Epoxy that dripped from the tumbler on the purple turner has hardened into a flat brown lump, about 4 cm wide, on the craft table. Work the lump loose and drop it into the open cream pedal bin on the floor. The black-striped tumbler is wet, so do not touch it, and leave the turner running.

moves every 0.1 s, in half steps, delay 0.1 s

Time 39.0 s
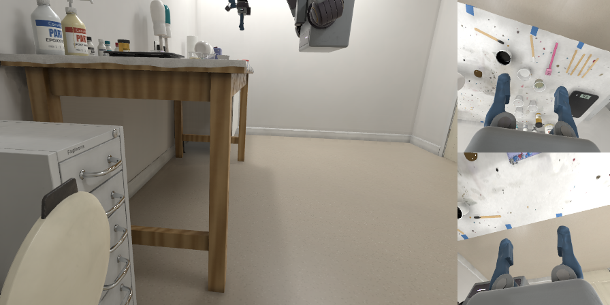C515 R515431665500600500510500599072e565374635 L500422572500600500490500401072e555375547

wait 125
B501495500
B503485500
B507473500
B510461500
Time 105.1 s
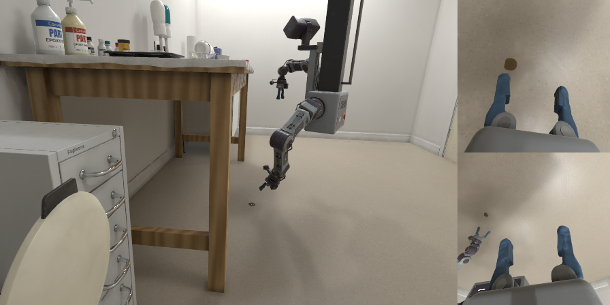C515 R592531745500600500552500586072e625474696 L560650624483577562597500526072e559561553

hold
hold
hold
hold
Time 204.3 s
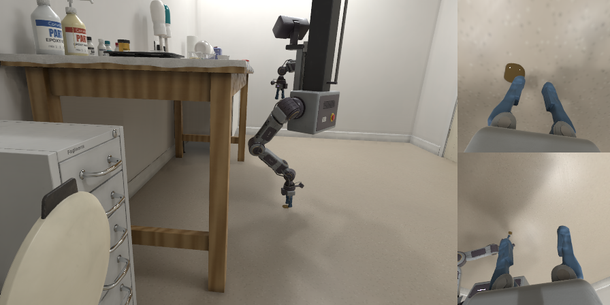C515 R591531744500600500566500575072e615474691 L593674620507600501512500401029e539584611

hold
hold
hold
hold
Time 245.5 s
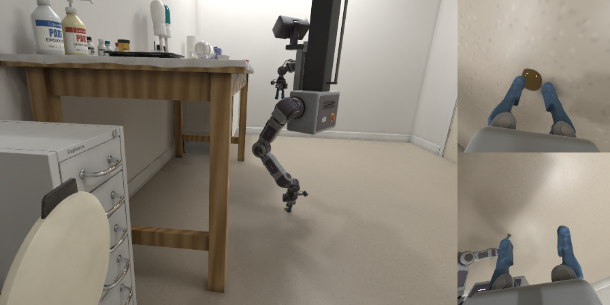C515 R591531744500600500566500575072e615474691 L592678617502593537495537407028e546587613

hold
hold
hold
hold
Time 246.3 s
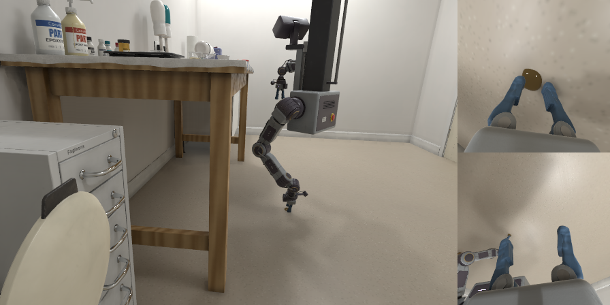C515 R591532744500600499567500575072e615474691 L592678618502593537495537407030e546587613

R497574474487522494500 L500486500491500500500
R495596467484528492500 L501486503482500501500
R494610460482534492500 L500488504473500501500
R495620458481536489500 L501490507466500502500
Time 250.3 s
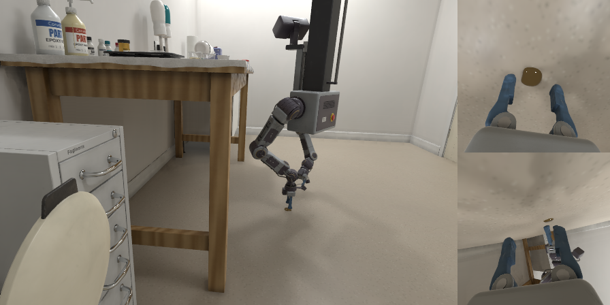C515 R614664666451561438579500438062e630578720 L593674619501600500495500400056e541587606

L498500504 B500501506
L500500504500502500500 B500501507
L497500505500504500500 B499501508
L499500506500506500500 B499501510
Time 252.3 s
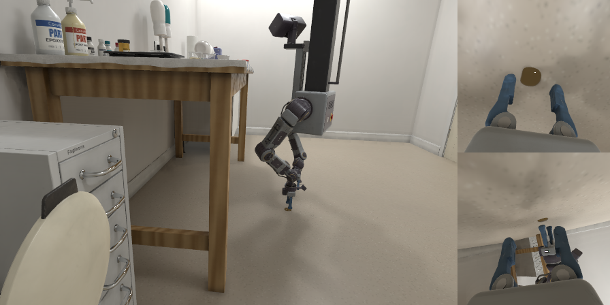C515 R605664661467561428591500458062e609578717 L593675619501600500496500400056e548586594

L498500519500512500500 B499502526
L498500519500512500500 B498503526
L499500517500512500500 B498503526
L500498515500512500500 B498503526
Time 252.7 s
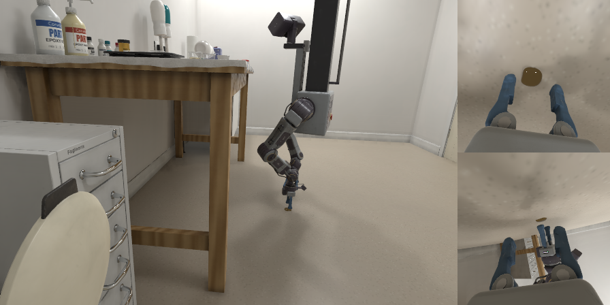C515 R603664659472561426594500465062e602578715 L593675619501600500496500400056e551585590

L498500514499512502500 B499503526
L496500518500512500500 B499503526
L495500520502512501500 B499502525
L496500518500512500500 B499502525
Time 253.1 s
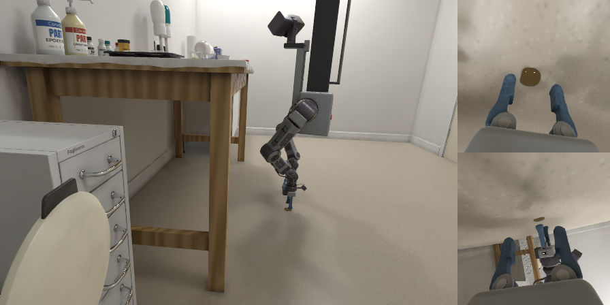C515 R600664656478561424596500472062e595578713 L593674619501600500496500400056e554585587

L499500517500512500500 B499503525
L499500517500512500500 B498503524
L498500514500512500500 B498502523
L498500514500510500500 B499502523
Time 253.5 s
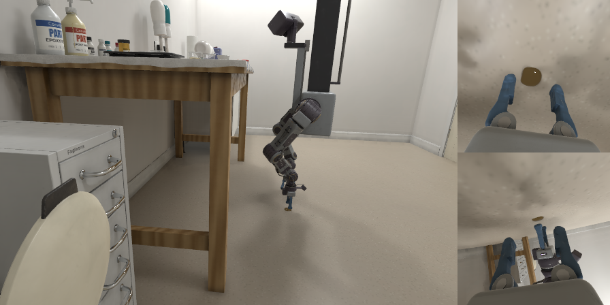C515 R598664654483561423598500479062e589578710 L592674619500600500496500400056e557584585

L500500515500510500500 B499502522
L497498516500510500500 B499502521
L499500513500510500500 B499502520
L499500511500508500500 B499502519
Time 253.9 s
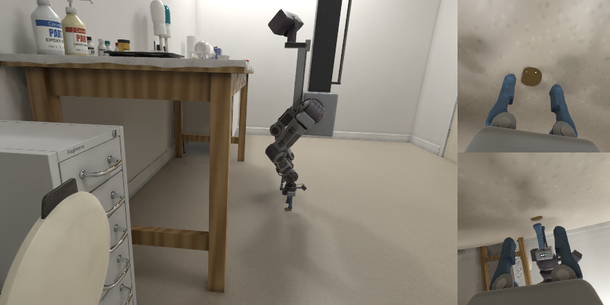C515 R596664652488561422599500485062e584578707 L593674619500600500496500400056e560584583

L499500511500508500500 B499502517
L499500513500508500500 B499502516
L499500513500508500500 B499502515
L498500510500506500500 B499502514
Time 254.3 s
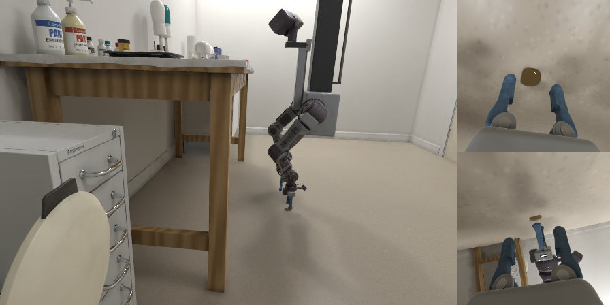C515 R595664650492561421599500490062e580578704 L593674619501600500496500400056e563583581

L498500508500506500500 B499501513
L498500508500506500500 B499501511
L498500508 B500501510
L499500506500504500500 B500501508
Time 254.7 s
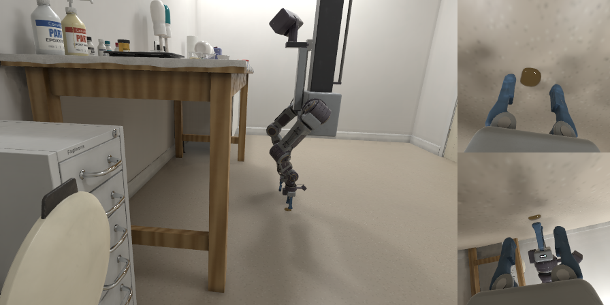C515 R594664648495561421600500493062e577578702 L593675619501600500496500400056e565583581

L498500504 B500501507
L498500504500504500500 B500500505
B500500504
hold
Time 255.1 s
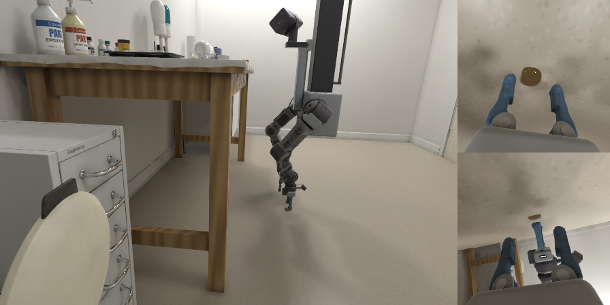C515 R594664648496561421600500495062e575578701 L592675619501600500496500400056e566583580

hold
hold
hold
hold
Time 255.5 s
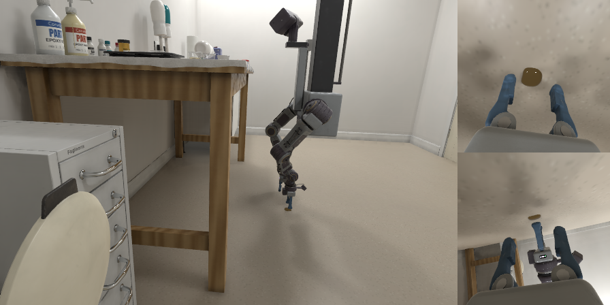C515 R594664648496561421600500495062e575578701 L593675619501600500495500400056e566583580

hold
hold
hold
hold
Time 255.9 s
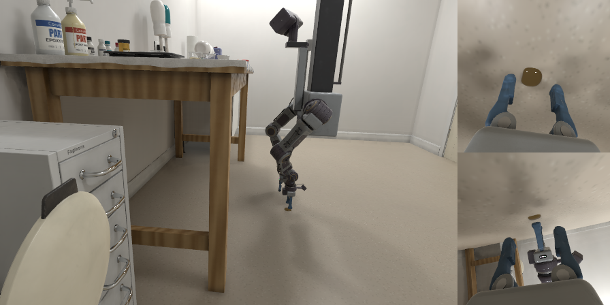C515 R594664648496561421600500495062e575578701 L593675619501600500495500400056e566583580

hold
hold
hold
hold
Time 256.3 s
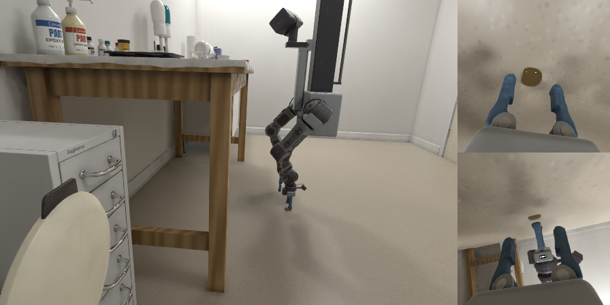C515 R594664648496561421600500495062e575578701 L593675619501600500495500400056e566583580

hold
hold
hold
hold
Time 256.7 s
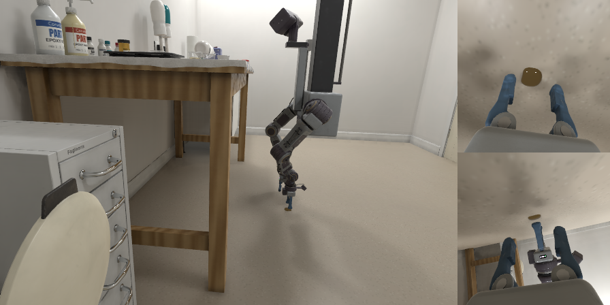C515 R594664648496561421600500495062e575578701 L593675619501600500495500400056e566583580

hold
hold
hold
hold
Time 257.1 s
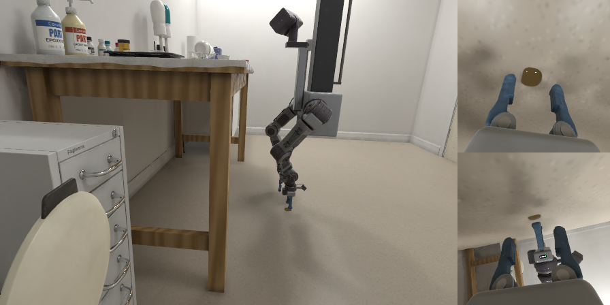C515 R594664648496561421600500495062e575578701 L593675619501600500495500400056e566583580

hold
hold
hold
hold
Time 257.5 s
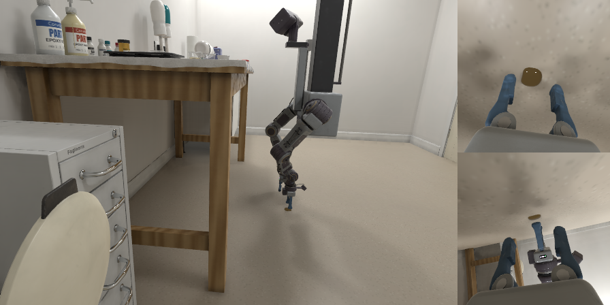C515 R594664648496561421600500495062e575578701 L593675619501600500495500400056e566583580

hold
hold
hold
hold
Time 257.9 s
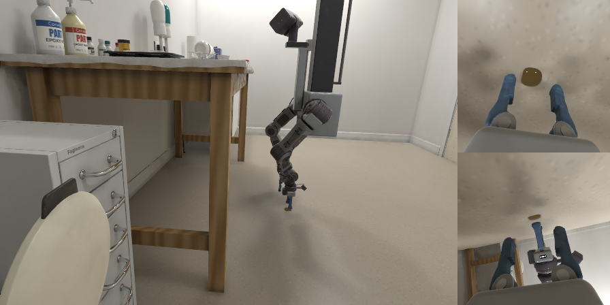C515 R594664648496561421600500495062e575578701 L593675619501600500495500400056e566583580

hold
hold
hold
hold
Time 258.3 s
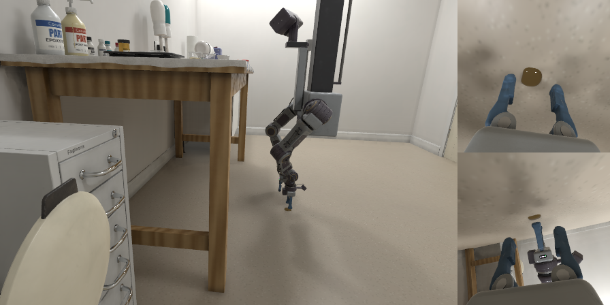C515 R594664648496561421600500495062e575578701 L593675619501600500495500400056e566583580

hold
hold
hold
hold
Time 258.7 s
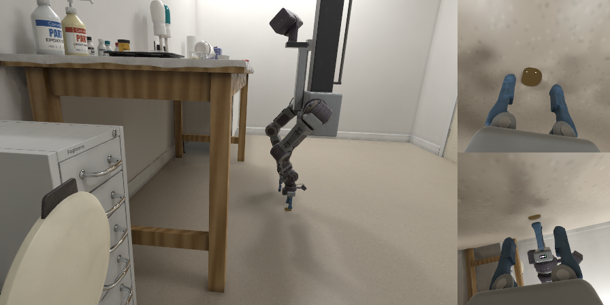C515 R594664648496561421600500495062e575578701 L593675619501600500495500400056e566583580

hold
hold
hold
hold
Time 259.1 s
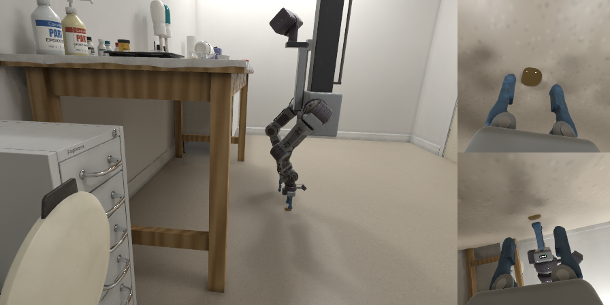C515 R594664648496561421600500495062e575578701 L593675619501600500495500400056e566583580

hold
hold
hold
hold
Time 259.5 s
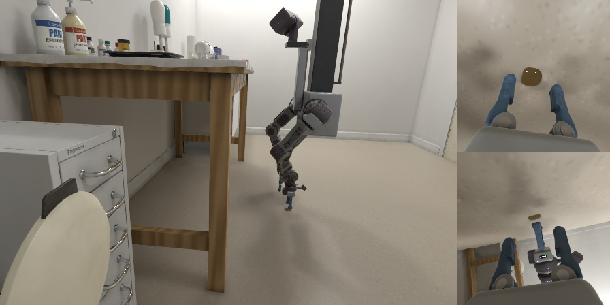C515 R594664648496561421600500495062e575578701 L593675619501600500495500400056e566583580

hold
hold
hold
hold
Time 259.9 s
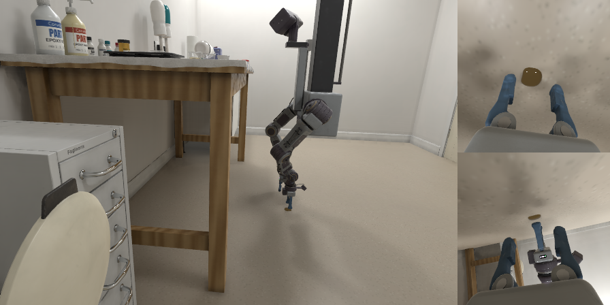C515 R594664648496561421600500495062e575578701 L593675619501600500495500400056e566583580

hold
hold
hold
hold
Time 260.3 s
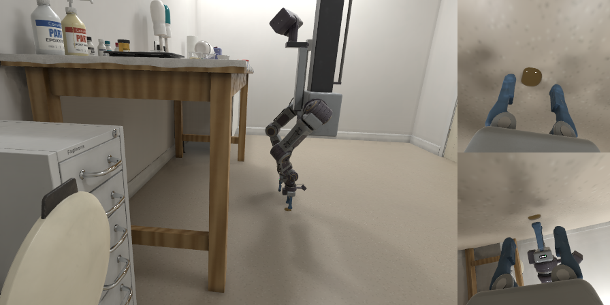C515 R594664648496561421600500495062e575578701 L593675619501600500495500400056e566583580

hold
hold
R500504496500500500497 L498504499500500500486
R499508488 L498510499500502500500
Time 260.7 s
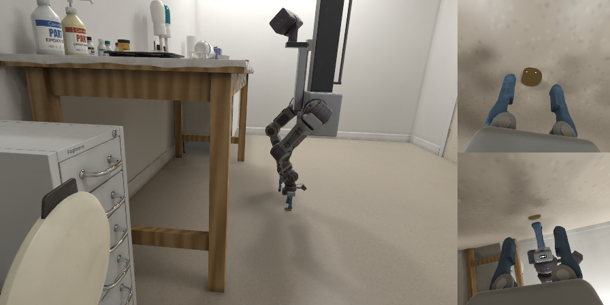C515 R594664648496561421600500495062e575578701 L593675619501600500495500400056e566583580

R499514478500502500500 L496516500
R498518471 L496520500502504501500
R498520466 L496522500
R497522463500502500500 L498520499
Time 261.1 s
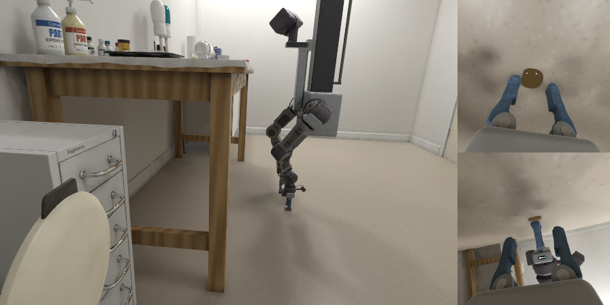C515 R594667644496561421600500494059e576579699 L592677619500600500494500400042e567583581

R496522465 L498518499
R497522468 L500516500
R499518473500502500500 L500514500
R498512479 L502510501
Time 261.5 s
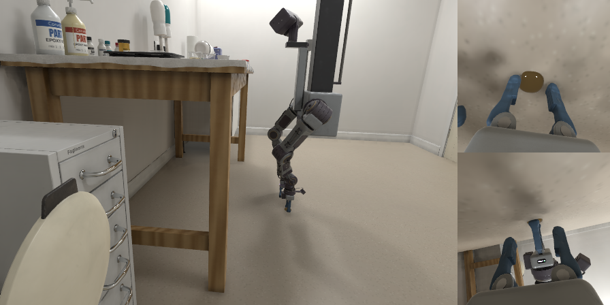C515 R593671638495561421600500494059e578583695 L592680619500600500493500400042e568584582

R501508489 L500508500500500500500
hold
hold
hold
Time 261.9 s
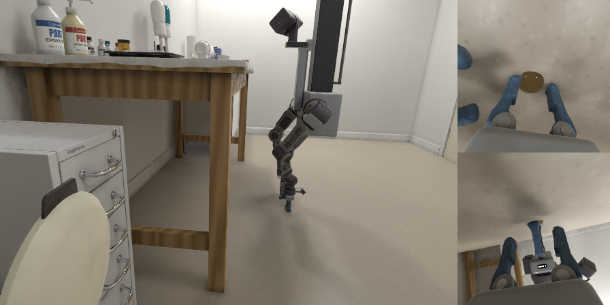C515 R593672636495561421600500493059e580584693 L592680619500600500493500400042e569584582

hold
hold
hold
R501498503
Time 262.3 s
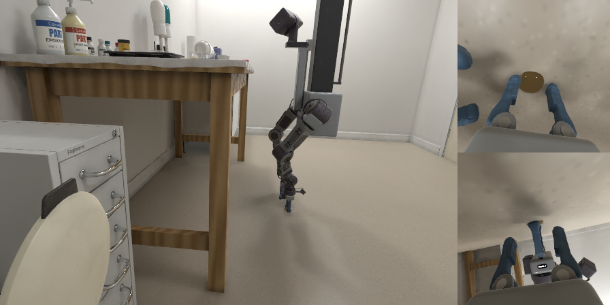C515 R593672636494561421600500493059e580584693 L592680619500600500493500400042e569584582

hold
hold
hold
hold
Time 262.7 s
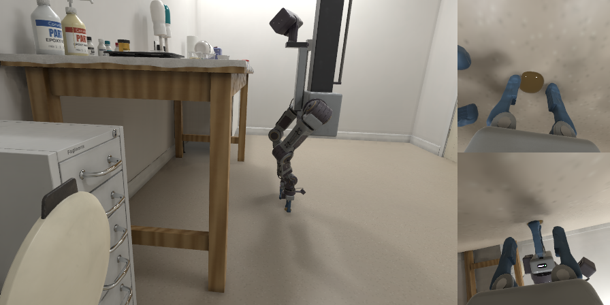C515 R593672636494561421600500493059e580584693 L592680619500600500493500400042e569584582

hold
hold
hold
L500508500500500500490
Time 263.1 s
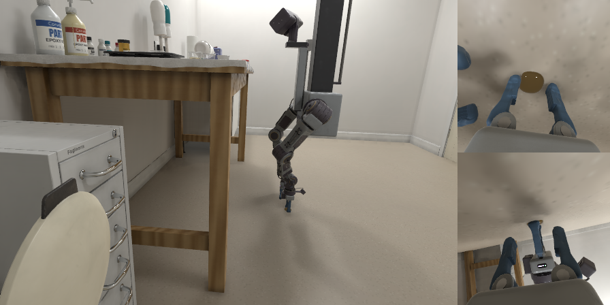C515 R593672636494561421600500493059e580584693 L592680619500600500493500400042e569584582

L500508500500500500490
L500508500500500500490
hold
L500508500500500500490
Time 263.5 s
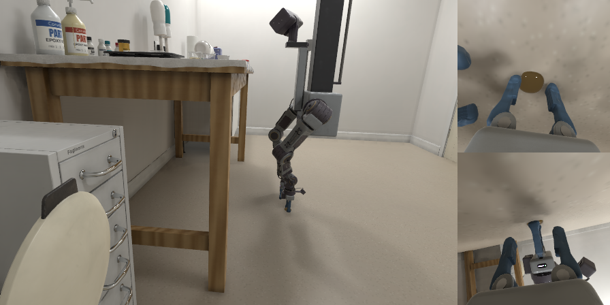C515 R593672636494561421600500493059e580584693 L592680619500600500493500400040e569584582

L500508500500500500490
L500508500500500500492
hold
hold
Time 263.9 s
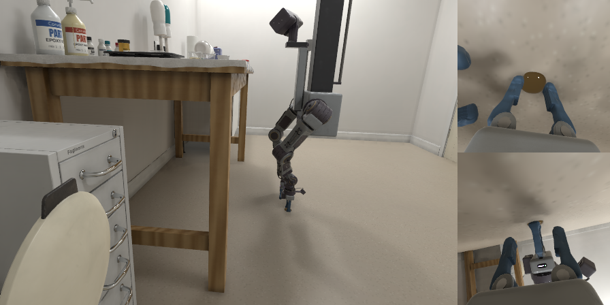C515 R593672636494561421600500493059e580584693 L592680619500600500493500400032e569584582

L500508500500500500504
hold
hold
hold
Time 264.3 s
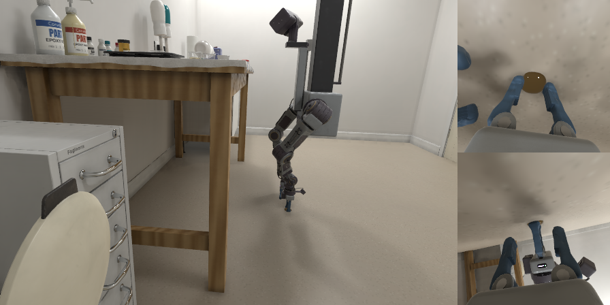C515 R593672636494561421600500493059e580584693 L592680619500600500493500400032e569584582

hold
hold
hold
R501502494 L500508500509500500500
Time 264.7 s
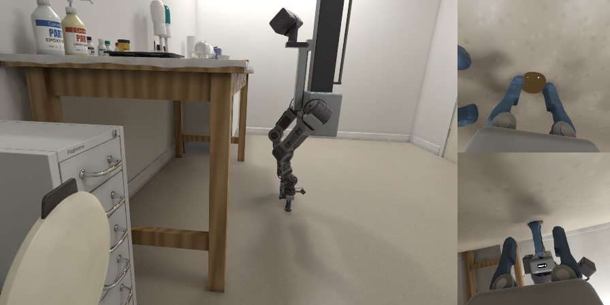C515 R593672636494561421600500493059e580584693 L592680619500600500493500400032e569584582

R499502484 L500506500521500498500
R499504473 L501502498534500498500
R497504468 L501500498544500496500
R498504466 L501500498546500495500
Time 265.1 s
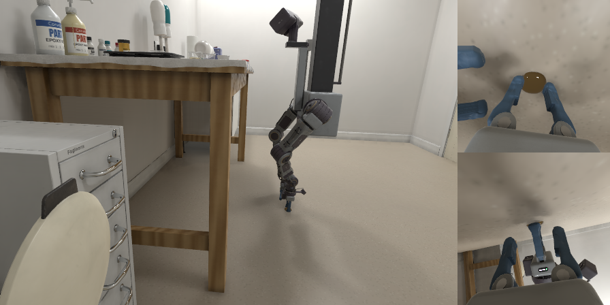C515 R593672633494561421600500493059e580584692 L592680619501599512493512401032e566583578

R499504464 L501498498548500496500
R499504464 L502494496548498496500
R501504465 L500490496548498496500
R499504464 L501486494548500496500
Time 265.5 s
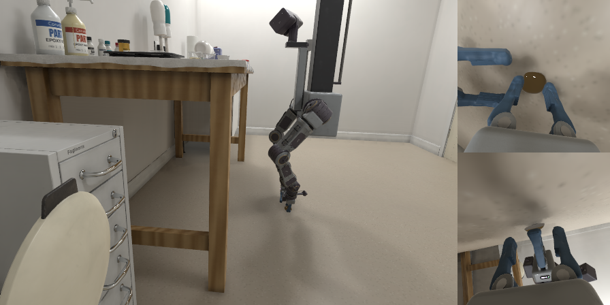C515 R592673626494561421600500493059e580586688 L592678618503592540493540409028e561582568

R498504462 L501478494550500497500
R497504468 L499480493540500499500
R498502479 L498486495
L500494500512500499500
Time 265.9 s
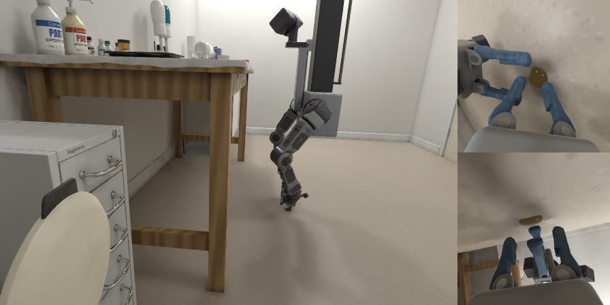C515 R592674620494561421600500493059e580587684 L592675617505579562494562422026e562583561

L500498504504500500503
hold
L500500500
hold
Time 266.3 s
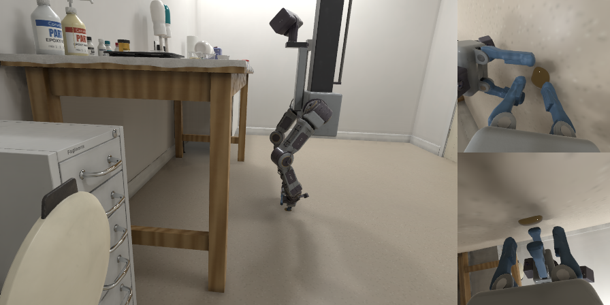C515 R592674620494561421600500493059e580587683 L592675618505577564494564424029e563583560

hold
hold
hold
L499500502
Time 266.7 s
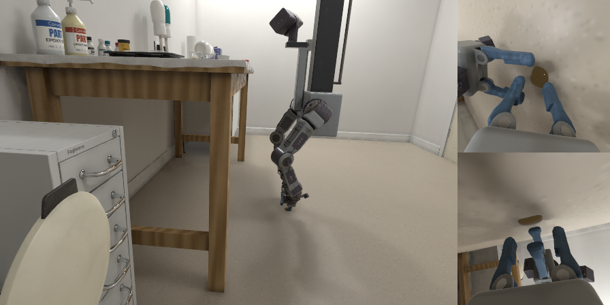C515 R592674620494561421600500493059e580587683 L592675617505577564494564423029e563583559

hold
hold
L500500500
hold
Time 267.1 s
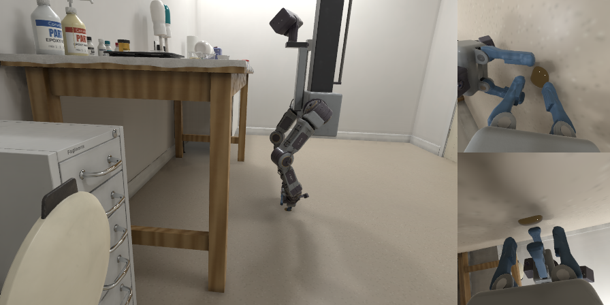C515 R592674620494561421600500493059e580587683 L591675617505577564494564423029e563583559

hold
hold
hold
hold
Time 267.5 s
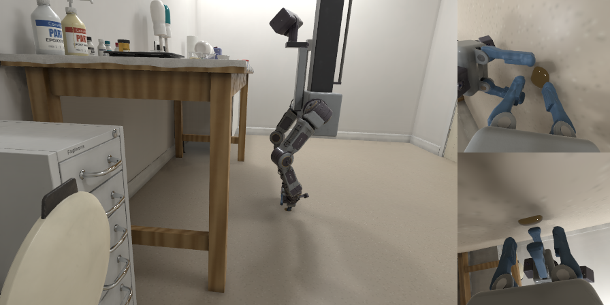C515 R592674620494561421600500493059e580587683 L591675618505577564494564423029e563583559

hold
hold
hold
hold
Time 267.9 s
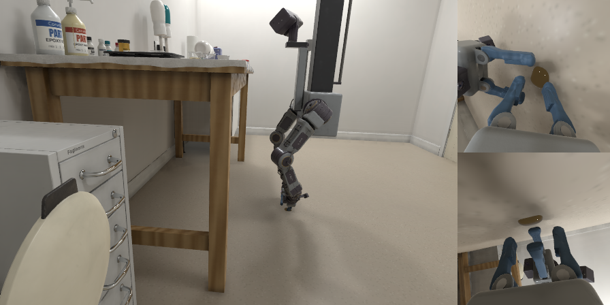C515 R592674620494561421600500493059e580587683 L592675618505577564494564423029e563583559

hold
hold
hold
hold
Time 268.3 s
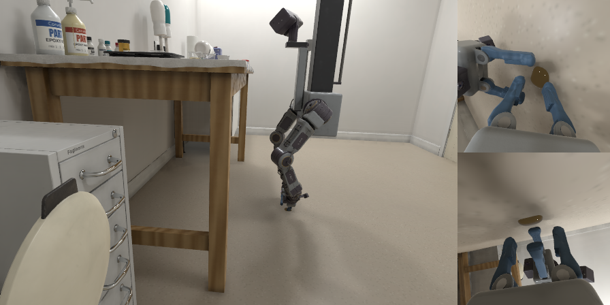C515 R592674620494561421600500493059e580587683 L592675618505577564494564423029e563583559

hold
hold
hold
hold
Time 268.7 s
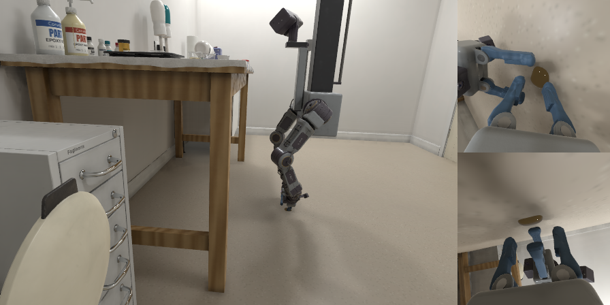C515 R592674620494561421600500493059e580587683 L592675618505577564494564423029e563583559

hold
hold
hold
hold
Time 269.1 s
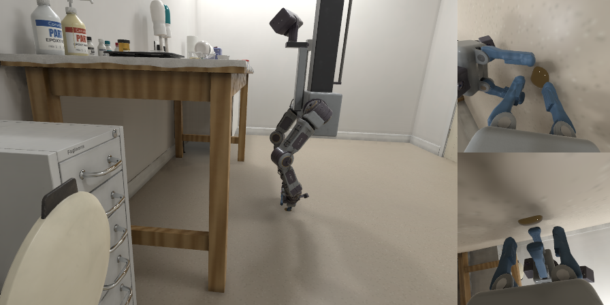C515 R592674620494561421600500493059e580587683 L592675618505577564494564423029e563583559

hold
hold
hold
hold
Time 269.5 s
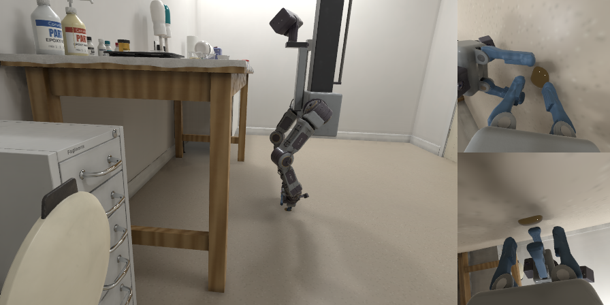C515 R592674620494561421600500493059e580587683 L592675618505577564494564423029e563583560

hold
hold
hold
hold
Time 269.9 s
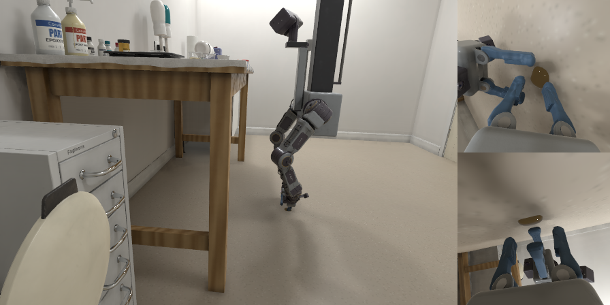C515 R592674620494561421600500493059e580587683 L592675618505577564494564423029e563583560

hold
hold
hold
hold
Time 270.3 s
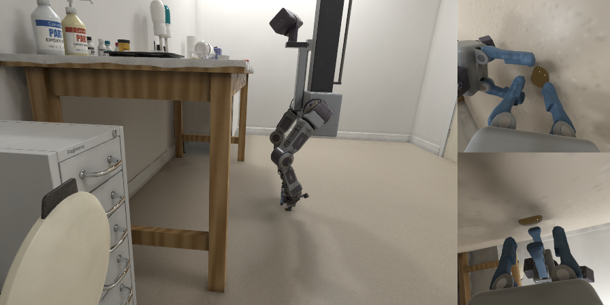C515 R592674620494561421600500493059e580587683 L591675618505577564494564423029e563583560

hold
hold
hold
hold
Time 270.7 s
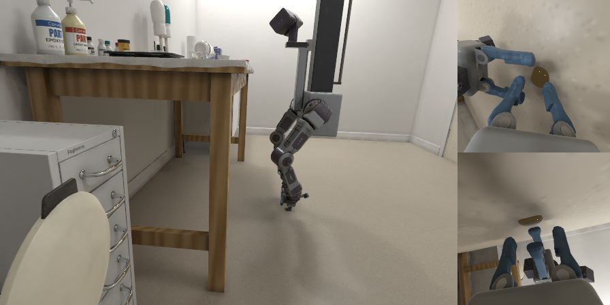C515 R592674620494561421600500493059e580587683 L592675618505577564494564423029e563583560

hold
hold
hold
hold
